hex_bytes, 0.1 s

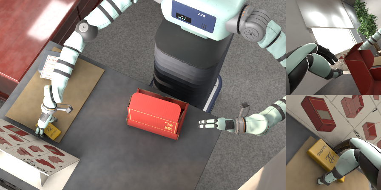R -409 1600 576, 0 100 0, -62 0 -78, 76, tips 13 -8 103, 17 81 105, 3 81 106. L 229 1399 523, -79 58 19, 61 73 31, 22, tips 13 -22 105, 18 -56 106, 4 -57 105. Base. Camera 2420, 0 91 42, 100 0 0

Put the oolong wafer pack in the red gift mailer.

8008008008008008006198018308028007D58018007D8800800800800800800800BB0800800800800800800800800800800800800
